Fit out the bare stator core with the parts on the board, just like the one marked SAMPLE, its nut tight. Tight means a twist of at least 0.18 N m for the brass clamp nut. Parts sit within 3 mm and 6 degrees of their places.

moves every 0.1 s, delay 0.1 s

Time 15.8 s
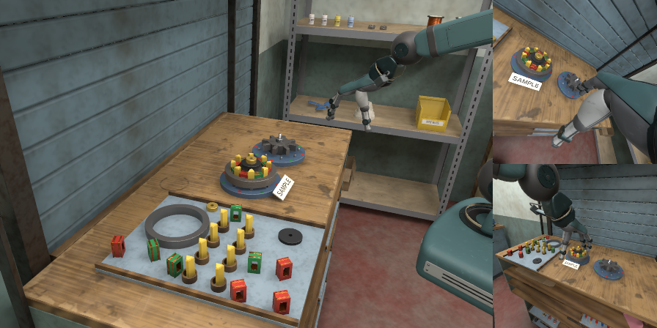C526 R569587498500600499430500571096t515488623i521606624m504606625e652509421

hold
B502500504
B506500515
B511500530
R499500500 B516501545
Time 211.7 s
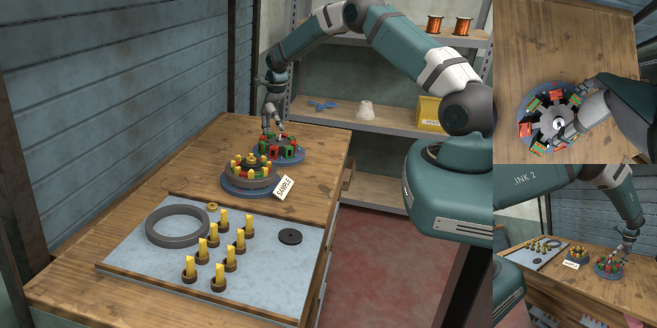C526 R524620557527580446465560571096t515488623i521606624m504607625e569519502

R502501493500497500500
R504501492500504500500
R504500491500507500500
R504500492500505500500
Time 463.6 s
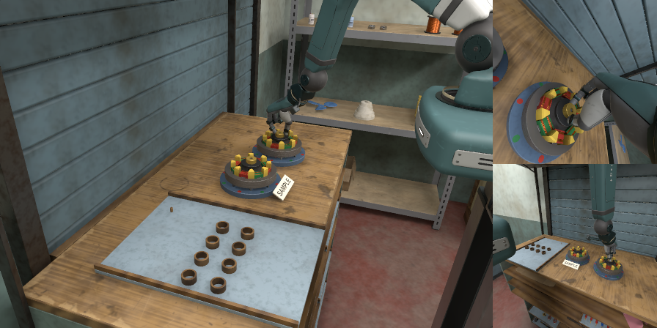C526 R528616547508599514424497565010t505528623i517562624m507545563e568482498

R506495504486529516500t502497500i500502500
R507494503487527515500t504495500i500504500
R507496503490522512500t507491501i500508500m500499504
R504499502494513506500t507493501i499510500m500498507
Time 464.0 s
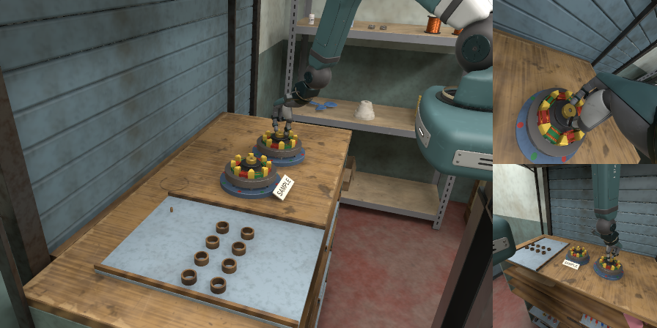C526 R528614548489599496454499589015t506525623i517565624m507545563e570481499

R501500501498504502500t507497501i499506501m500499508
Rt505500501m500500506
Rt503501500i499499500m499500505
Rt502501500i499499500
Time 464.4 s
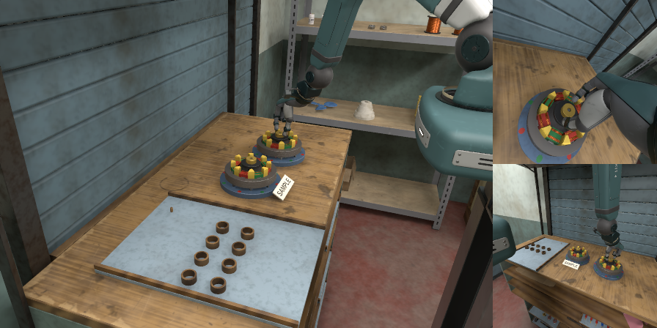C526 R529614548485599493461500592023t513520624i516573625m507544571e571481500

hold
hold
R499501499503490494500
R497503498507480487500
R496502498512470482500
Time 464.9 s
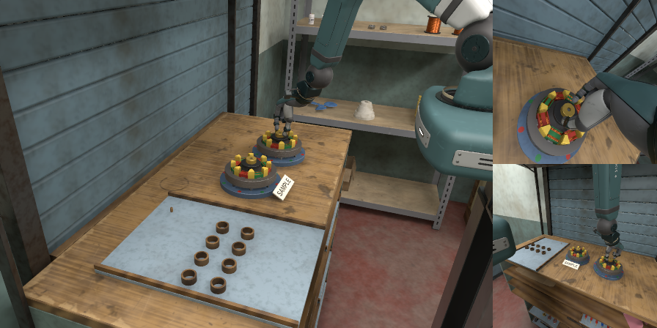C526 R529614548488599494456500590022t514521624i515573625m506543574e571481500

R496501497517463480500
R498500496521462481500
R498501495522466484500
R499504495519474489500
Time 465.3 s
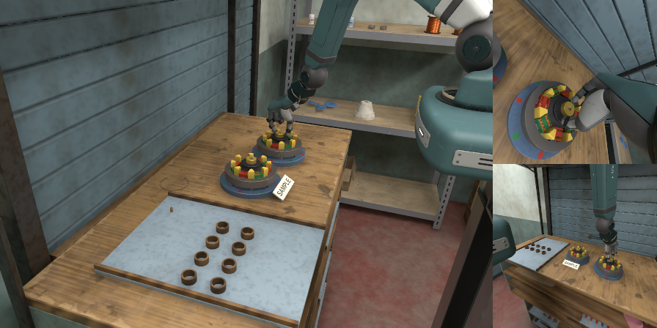C526 R529615548513597519418500558022t515521624i515573625m506543574e568481498

R500507496514483493500
R500505498508491497500
R500502500503497499500
R500500500
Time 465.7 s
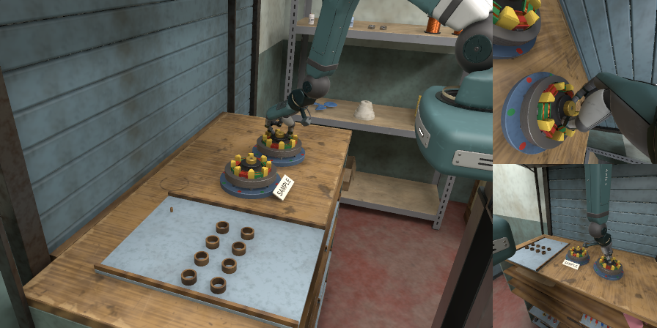C526 R529616547515589543405500533022t515521624i515573625m506543574e566484498

hold
Rt501504500i500495500
hold
Ri500495500
Rt500499500i500499499
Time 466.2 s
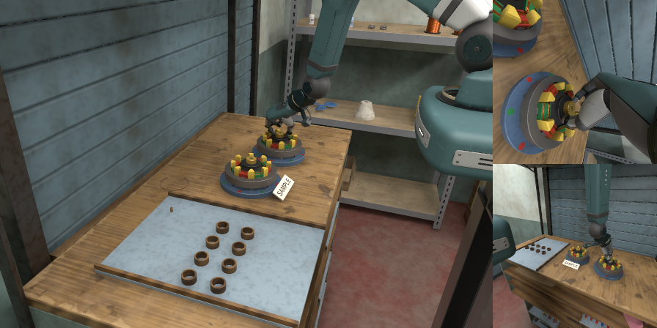C526 R528616547515589544405500532019t515523624i515571625m506543574e566484498

Rt501513497i502485496m500501499
Rt503528491i504471489m500500497
Rt504539485i506461483
Rm500500497
R500500500499501501500m500500497
R500500501495505502500t504538484m501500497
R500500502490511504500m500500497
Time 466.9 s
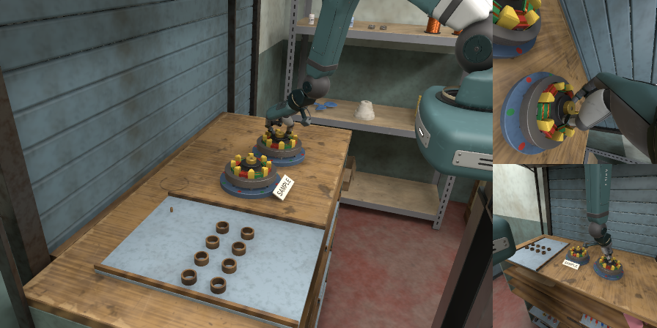C526 R528616547515589542406500534018t515524624i515570626m506543569e566484498

R501500502487516506500t505532486m500500497
R501500503486518508500
R502500503486520509500i505468485m500500497
R503500503487521509500t509533485i504469485
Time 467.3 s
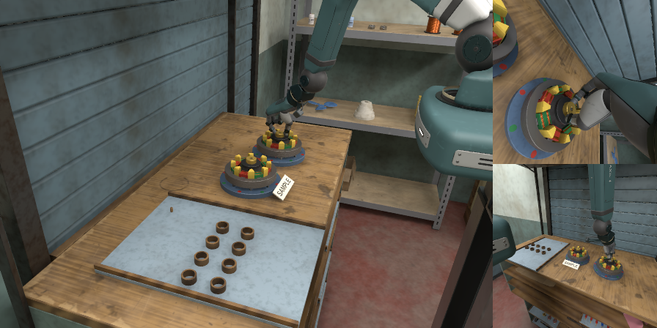C526 R528616548514597521416500555010t510529623i517563624m506543566e567483498

R503500503488522510500
R505500504489522511500t514533485m500501498
R505500503490522511500
R506500503491522512500t518532486
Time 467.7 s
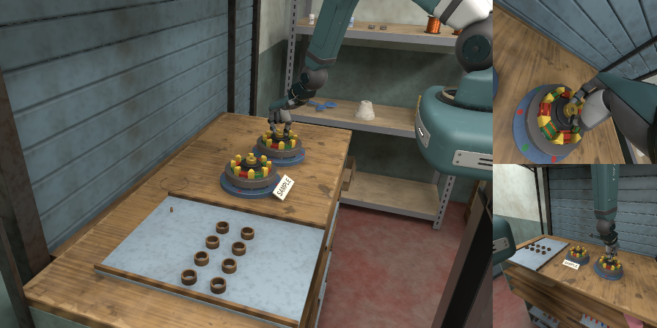C526 R528616547501600502437499578008t504530622i519563624m506544563e569482499

R506500503493520511500
R506500503494516510500t522531487m500501500
R505500502497510506500
Rt525531487
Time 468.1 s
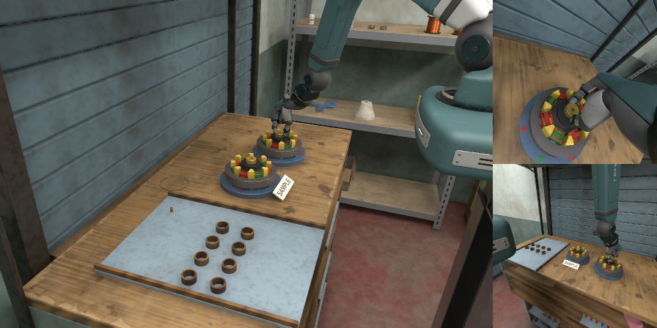C526 R528616548486599494459500591007t501532621i519563624m506545563e570483500

hold
R500500499
Rt521528488i503472487
R499500499t521522492i501477491
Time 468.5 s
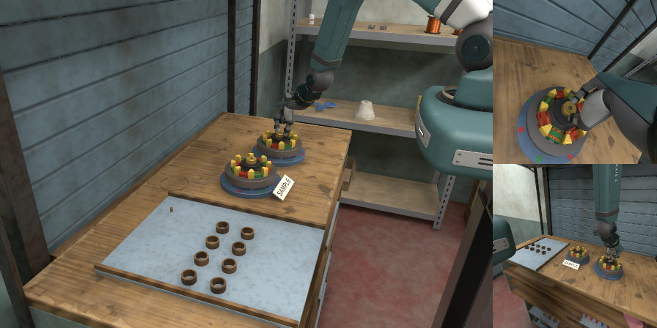C526 R529616548485599494461500592007t506532622i518563624m506545563e570483501

Rt521519494i501481493
Rt519516495i502485495
Rt518514496i502486496
Rt518512497i502488496
Rt517511497
R499501499t516510498i501489497
hold
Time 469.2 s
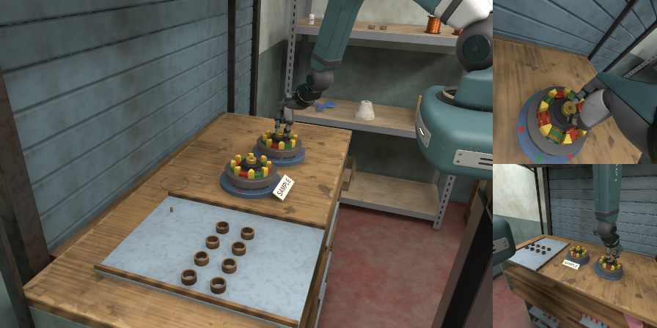C526 R529616548485599494460500592009t508531622i515565624m506545563e570483501

Rt511507499i501491498
Rt504502500i500497499
Rt500499500i500501500
Rt500497500i500503500
Rt501495500i500504500
Rt502496500
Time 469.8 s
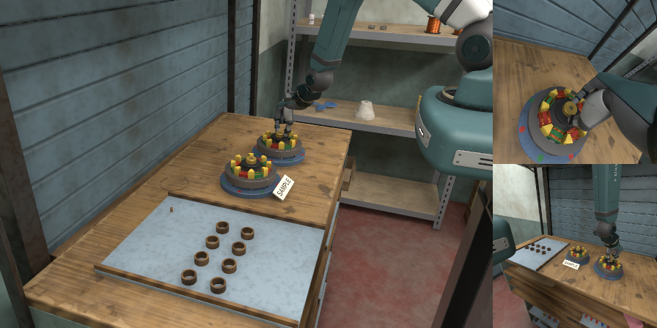C526 R529616548485599494460500592012t505529622i515567625m506545563e570483500

R500500501500500500500t502496500
Ri500502500
R500500501500500500500
Ri500502500
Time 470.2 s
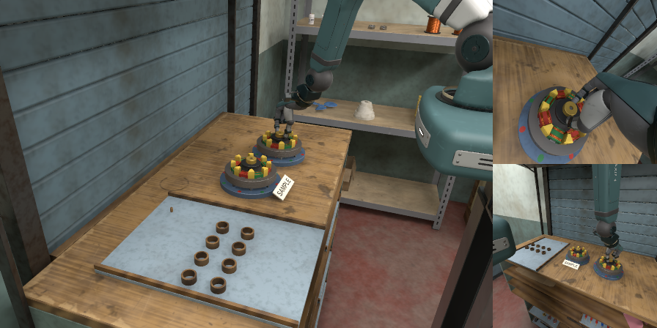C526 R529616548485599493461500592017t507525622i515569624m506545563e570483500

Rt500501500
Ri501502500
R499500499
R499499499t502491501i501509501m500499503
R499492500t504481502i500516501m500499506
R500484500t505482502
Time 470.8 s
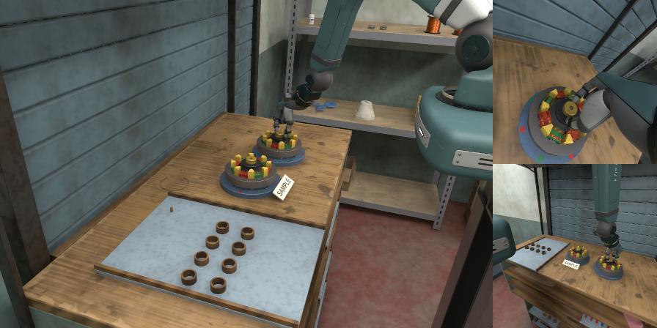C526 R529616548485599493461500592020t508524622i516573625m506545563e570483500

R501478498500498499500t505488501i499509500m500500506
R503473495501495497500m500500506
R505468490504490493500t502498500m500499505
R508466486505485490500
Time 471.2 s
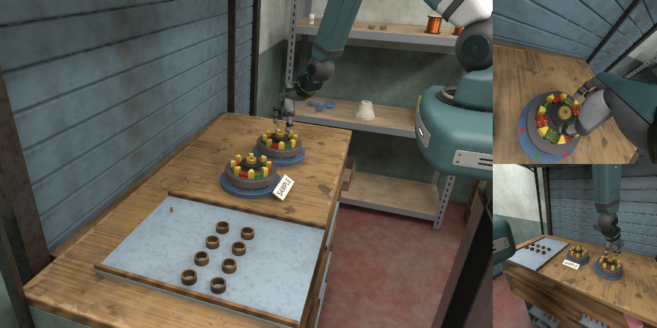C526 R529607547487599494458500591044t514507624i515587625m506544571e573475497

R508472487505486491500
R506481490503490494500t501500500m500500501
R502492495501494496500
R500498499
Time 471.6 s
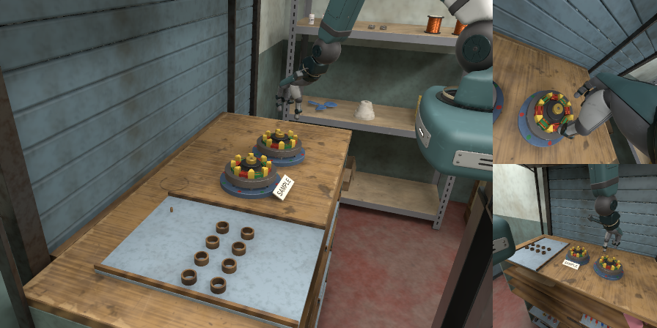C526 R533596542499600500442500581045t515506624i515587625m506543574e578465489

R500500500500500500500
hold
hold
hold
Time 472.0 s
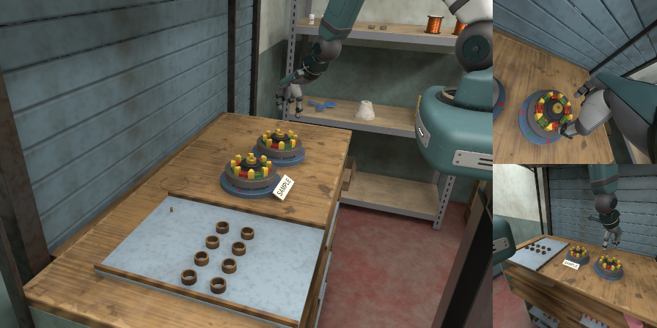C526 R533595542500600500440500580045t515506624i515587625m506543574e578464488

R497505502504493497500t500513500i500488500
R495512504509485494500
R492519505514478490500t500512500i500488500
R490523506517473487500t500502500i500498500
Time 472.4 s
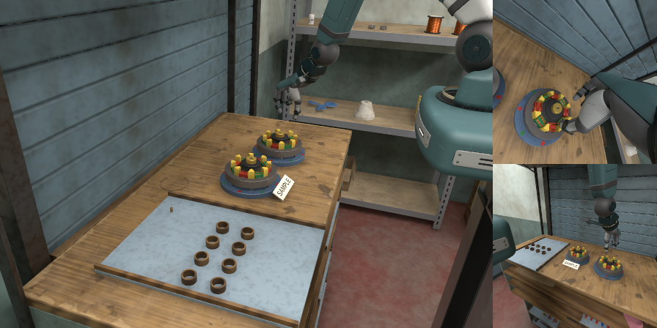C526 R532598543506599509429497571029t515516624i515577625m506543574e576466490

R490525506519471486500t500509499i501490498m500500498
R491524506519474487500t500501500i500497500m500501500
R494520503514482491500t500503500m500500501
R497515501508490495500t500505500i500494500m500500499
